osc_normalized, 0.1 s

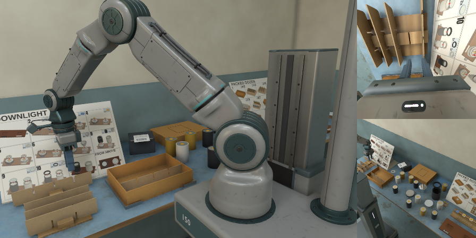R 356 -471 108, 0 1 -100, -1 -100 -1, 26. Base. Camera 468 363 469, -53 -80 -27, -83 56 -3

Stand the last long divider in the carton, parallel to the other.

[0.091, -0.043, -0.017, 0.000, 0.000, 0.000, 0.52, 0.000, 0.000, 0.000]
